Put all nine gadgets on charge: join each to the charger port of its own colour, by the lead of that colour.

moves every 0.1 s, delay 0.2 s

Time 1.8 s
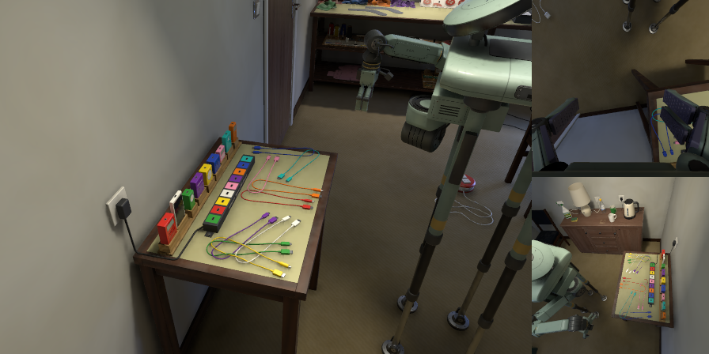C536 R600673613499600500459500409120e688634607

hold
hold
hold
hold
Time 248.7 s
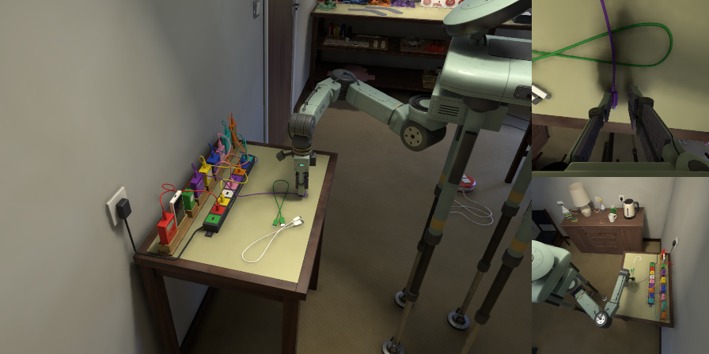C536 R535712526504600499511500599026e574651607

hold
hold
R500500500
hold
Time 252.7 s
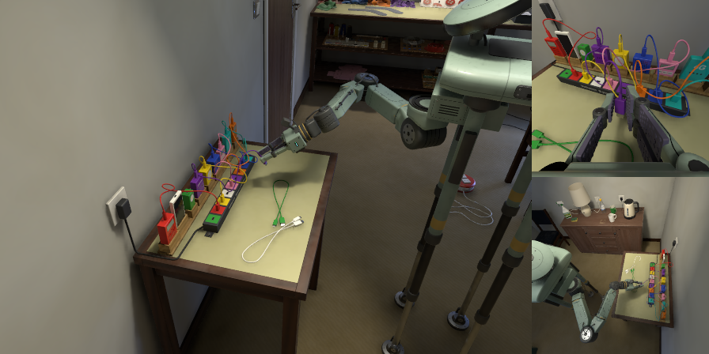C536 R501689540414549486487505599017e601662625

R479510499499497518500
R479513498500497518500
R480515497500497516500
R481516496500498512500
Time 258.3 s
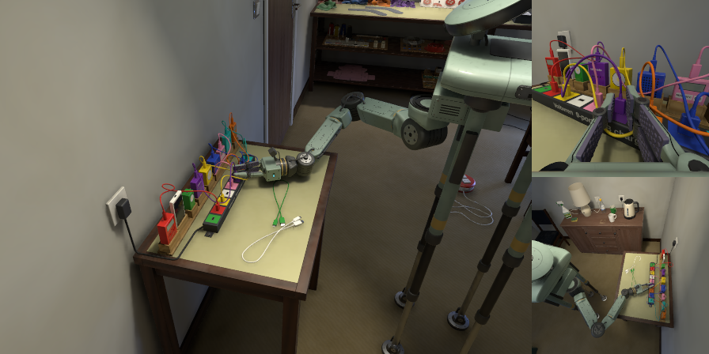C536 R479706538402502478478498598017e591680619

R499501501
hold
hold
hold
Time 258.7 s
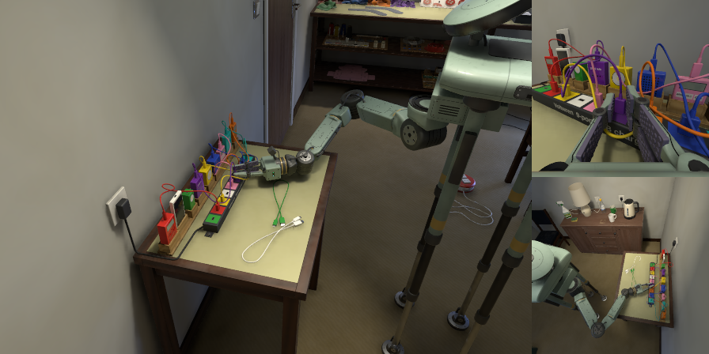C536 R479706538403504478478499598017e591678620

R499502501500500499510
R499503501
R499502500500500500500
hold
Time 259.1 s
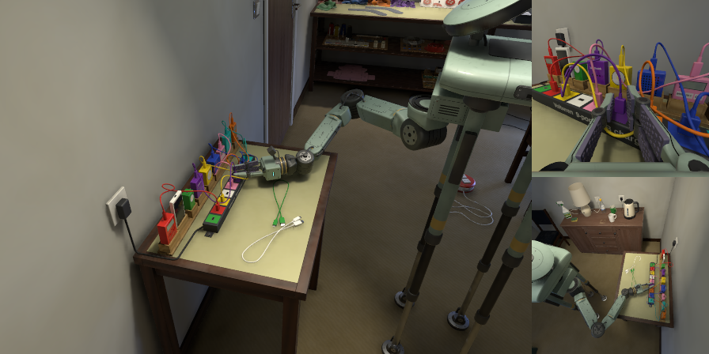C536 R479706538403505478478499598021e591677620

R501501501
R509497503
R519490505
R527479506
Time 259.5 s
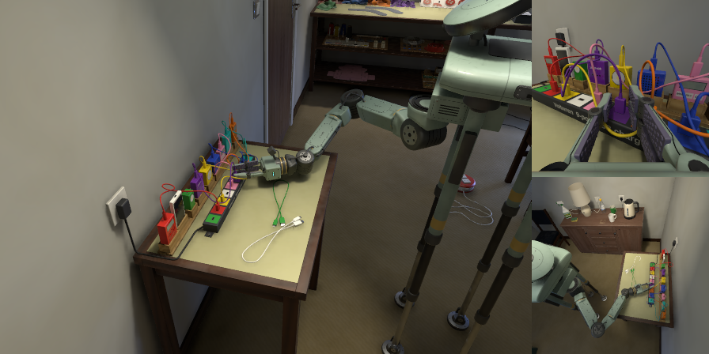C536 R479706538403505478478499598027e591677620

R531471506
R533471506
R532475506
R527482505
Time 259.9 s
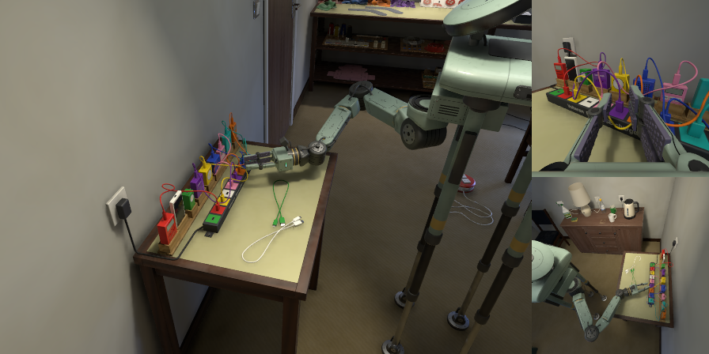C536 R491696541402505478478499598027e599670625

R523486504
R518491503
R511495502
R505497501
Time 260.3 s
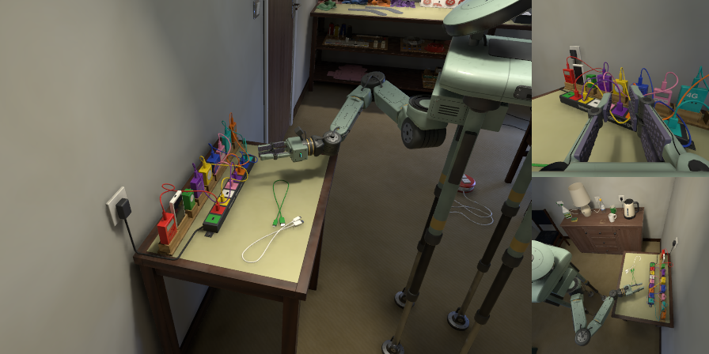C536 R503689544402505478478499598027e611662629

hold
hold
hold
R498501496498503497516
R496502491495506494500
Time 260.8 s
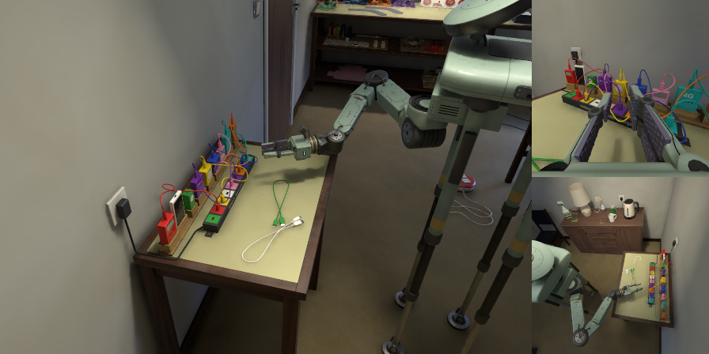C536 R505688544403505478478499598027e614660629

R494502487493508491500
R493502486492510489500
R496503484492512488500
R500503483491512488500
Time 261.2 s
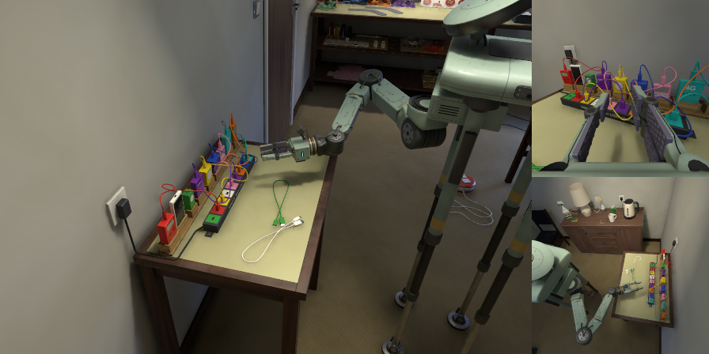C536 R504688541402512485486507599039e605658627

R505503484491512488500
R509503485491512488500
R511503486491512488500
R511503487491511488500
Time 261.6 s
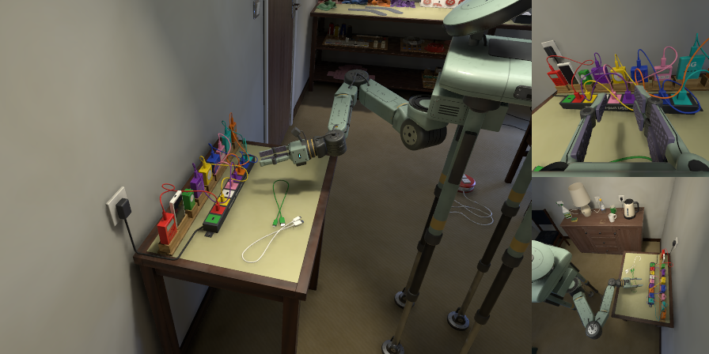C536 R504690534404529500506520598043e589656619

R509503487491511487500
R506503487491512488500
R503503487491512488500
R503503487491511488500
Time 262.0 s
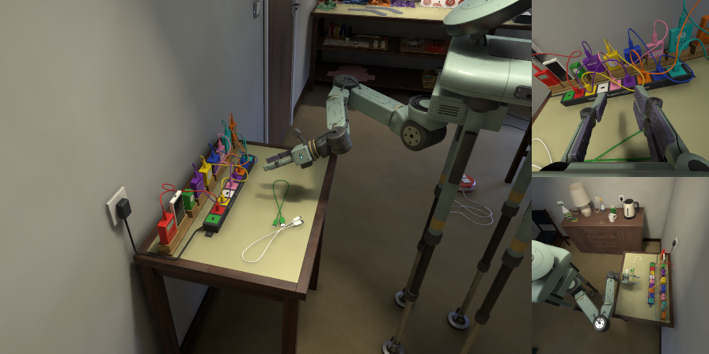C536 R509691528413548510527530591043e577658610

R503502487491511488500e481497481
R503502487491512488500e484482481
R503502487491511488500e488474481
R503502487491511488500e491473483
